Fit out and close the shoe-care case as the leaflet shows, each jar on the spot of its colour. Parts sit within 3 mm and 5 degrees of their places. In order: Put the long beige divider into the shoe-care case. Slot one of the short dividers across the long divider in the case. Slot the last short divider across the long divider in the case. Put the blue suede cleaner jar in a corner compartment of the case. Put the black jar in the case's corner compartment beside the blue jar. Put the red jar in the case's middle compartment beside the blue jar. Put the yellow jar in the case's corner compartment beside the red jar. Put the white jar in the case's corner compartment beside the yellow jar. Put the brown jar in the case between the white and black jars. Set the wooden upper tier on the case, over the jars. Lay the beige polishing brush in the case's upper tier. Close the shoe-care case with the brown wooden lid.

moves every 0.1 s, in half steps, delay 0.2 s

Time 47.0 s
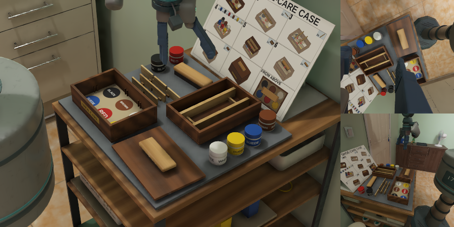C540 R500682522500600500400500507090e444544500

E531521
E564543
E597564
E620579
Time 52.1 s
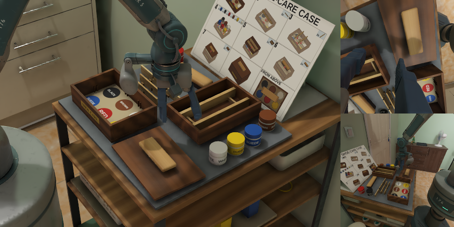C540 R500731531500600499400500497056e442596502

R487498615502466500500
R487498616502464500500
R486500614502464500500
R489504614503466499500
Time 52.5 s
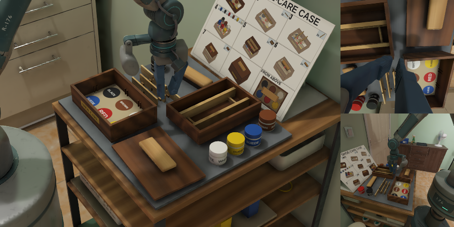C540 R498731552500600499403500476013e442600514

R488518607503468499500
R488534596502470501500
R491538570502478501500
R495530542503486499500
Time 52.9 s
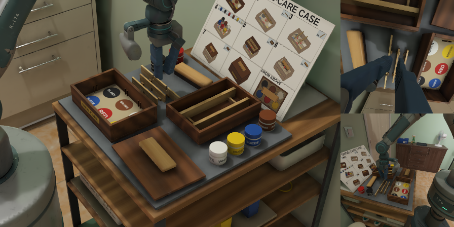C540 R495734579500600499414500450013e443606527

R498514518
hold
hold
hold
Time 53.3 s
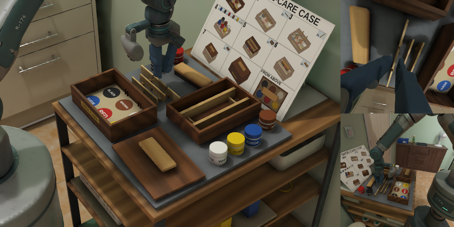C540 R494740588500600500419500442013e445613535

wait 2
R498494496
hold
R497496498
R497498498
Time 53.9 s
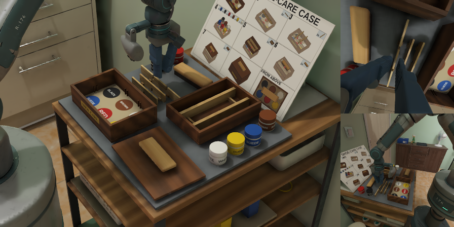C540 R494739587500600500418500442013e444613534

hold
R497500498
R497512498
R497528498
R498538499
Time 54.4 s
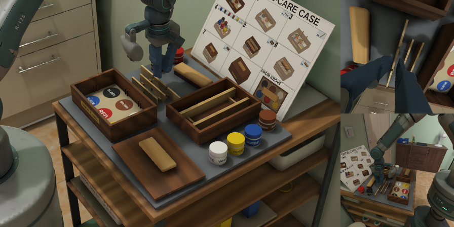C540 R494740587500600500418500442013e444613534

R498540499
R498532499
R498524499
R500512500
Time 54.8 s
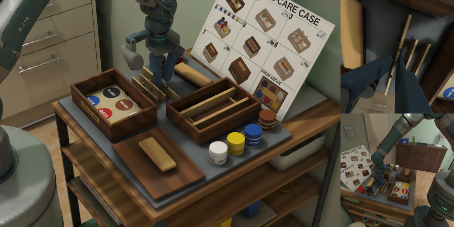C540 R494748587500600500418500442013e447617537

R500504500
hold
R498498499
R498498499500500500487
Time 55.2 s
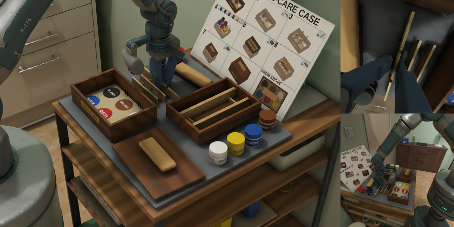C540 R494751588500600500418500442013e448619538

hold
hold
hold
hold
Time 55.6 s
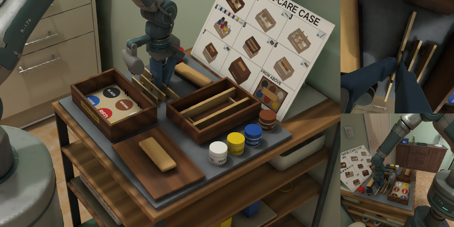C540 R494751588500600500418500442004e448619538

hold
R497474498
R497446498
R497414498
R497402498
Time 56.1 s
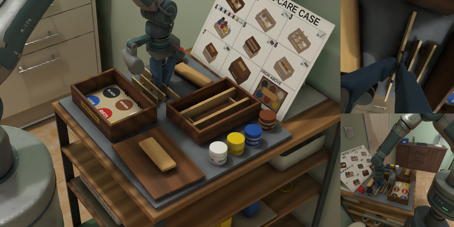C540 R494750588500600500418500442004e448618538

R488422489
R475454477
R450482460499500502500
R430492443498500503500
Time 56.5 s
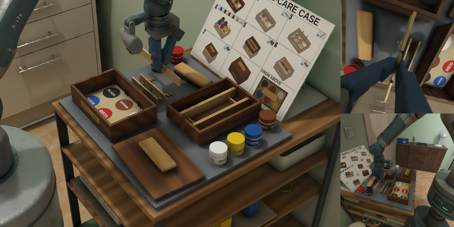C540 R493732587500600500418500442004e442609532

R413496429497500505500
R408498423
R410504427498502503500
R420510433497502505500
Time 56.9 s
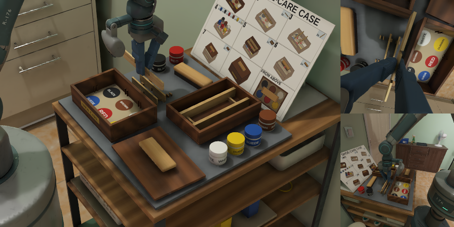C540 R480730576499600499418498442004e434600525

R441514452
R463514469
R481508485
hold
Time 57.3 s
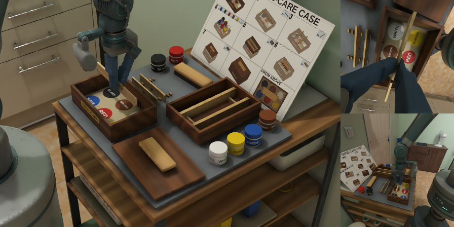C540 R464733562497600498418496443004e427594519

hold
hold
R501504498501500498500
R501514498502498497500
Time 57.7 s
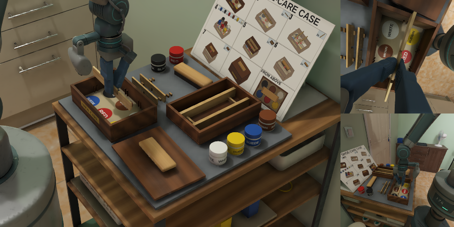C540 R461734561496600497418495443004e426594518

R501530498
R498540499
R498534499
R498522499
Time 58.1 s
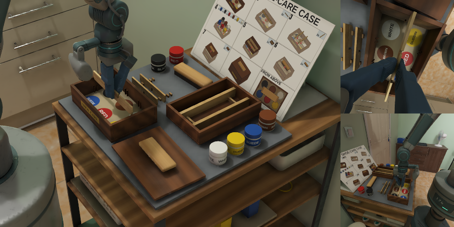C540 R462739561497600498418497442004e428595520

R497512498
R498508499
R498506499
R498506499
